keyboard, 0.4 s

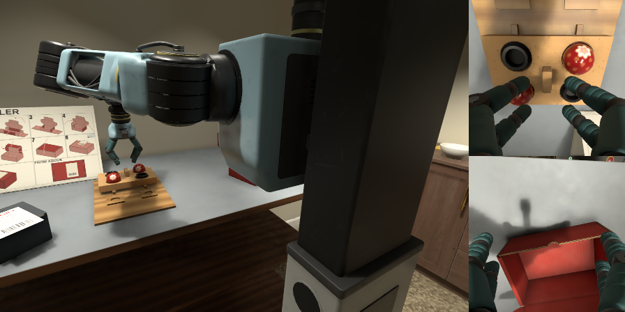R 189 230 893, 0 100 0, -84 0 -54, 112, tips 19 -66 131, 19 66 131, -19 66 131, -19 -66 131. L -380 279 817, -4 100 7, -88 0 -48, 36, tips 19 26 130, 19 -26 130, -19 -26 131, -19 26 131. Base. Camera 385, 1 30 95, 100 -2 0

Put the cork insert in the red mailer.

R> x1 L> a1 f20 w2 x11 thumb -1 -8 0 index 0 3 0 middle 0 5 0 ring 0 -3 0
